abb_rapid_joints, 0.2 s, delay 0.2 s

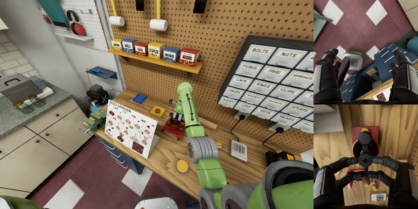R joints 2 7 72 32 56 -143 92, 574 -212 196, 1 0 -100, 79 -62 1, 24, tips 18 -20 130, 18 20 130, -18 11 127, -18 -11 127. L joints 78 7 88 19 118 150 -131, 180 668 257, 0 0 -100, 99 15 0, 126, tips 18 74 147, 18 -74 147, -18 -74 147, -18 74 147. Torso joints 830. Base. Head -6 44. Camera 115 -6 801, 71 -7 -70, -10 -99 0
T_ROB_R: MoveAbsJ [1.9,6.9,72.0,32.1,56.2,-142.9,92.2], vmax, fine, tool0;
T_ROB_R: g_MoveTo 23.9;
T_ROB_R: Set_thumb [17.9,-20.1,130.4];
T_ROB_R: Set_index [18.4,19.8,129.8];
T_ROB_R: Set_middle [-18.4,10.8,126.6];
T_ROB_R: Set_ring [-18.4,-10.8,126.7];
T_ROB_L: MoveAbsJ [78.3,7.1,87.7,18.9,118.0,150.3,-131.4], vmax, fine, tool0;
T_ROB_L: g_MoveTo 126.1;
T_ROB_L: Set_thumb [18.4,74.0,146.6];
T_ROB_L: Set_index [18.4,-74.1,146.5];
T_ROB_L: Set_middle [-18.4,-74.1,146.5];
T_ROB_L: Set_ring [-18.4,74.1,146.5];
Set_torso [830.5];
Set_base [0.0,0.0,0.0];
Set_head [-5.7,44.5];

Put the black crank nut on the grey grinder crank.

T_ROB_R: MoveAbsJ [1.9,6.8,71.4,32.5,55.7,-142.2,91.7], vmax, fine, tool0;
T_ROB_R: g_MoveTo 9.3;
T_ROB_R: Set_thumb [18.1,-13.9,127.5];
T_ROB_R: Set_index [18.4,10.9,126.3];
T_ROB_R: Set_middle [-18.4,11.2,126.2];
T_ROB_R: Set_ring [-18.4,-11.1,126.4];
Set_base [-0.1,-0.1,0.0];
